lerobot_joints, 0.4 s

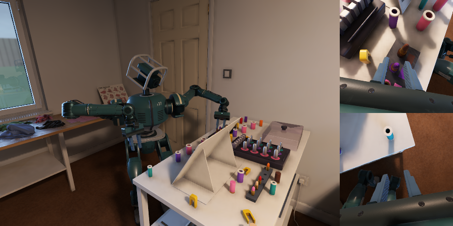R joints 117 48 -101 127 -80 80 54, 376 -141 131, 19 8 -98, 41 -91 0, 33. L joints 75 138 -87 117 135 -64 104, 207 490 83, 47 -42 -77, -67 -74 0, 33. Torso joints 250. Base. Camera 1306 -232 603, -91 28 -30, 31 95 -3
{"right_j1.pos": 117.2, "right_j2.pos": 47.9, "right_j3.pos": -100.8, "right_j4.pos": 127.1, "right_j5.pos": -79.7, "right_j6.pos": 79.9, "right_j7.pos": 53.7, "right_grip.pos": 30, "left_j1.pos": 75.0, "left_j2.pos": 137.8, "left_j3.pos": -87.1, "left_j4.pos": 116.9, "left_j5.pos": 135.5, "left_j6.pos": -64.3, "left_j7.pos": 103.9, "left_grip.pos": 30, "t1.pos": 249.8, "forward.pos": 0.0, "left.pos": 0.0, "turn_left.pos": 0.0}

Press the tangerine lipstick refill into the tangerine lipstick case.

{"right_j1.pos": 117.1, "right_j2.pos": 47.8, "right_j3.pos": -100.8, "right_j4.pos": 127.0, "right_j5.pos": -79.7, "right_j6.pos": 79.9, "right_j7.pos": 53.7, "right_grip.pos": 30, "left_j1.pos": 73.6, "left_j2.pos": 135.1, "left_j3.pos": -78.7, "left_j4.pos": 113.7, "left_j5.pos": 139.9, "left_j6.pos": -68.4, "left_j7.pos": 107.8, "left_grip.pos": 30, "t1.pos": 249.8, "forward.pos": 0.0, "left.pos": 0.0, "turn_left.pos": 0.0}
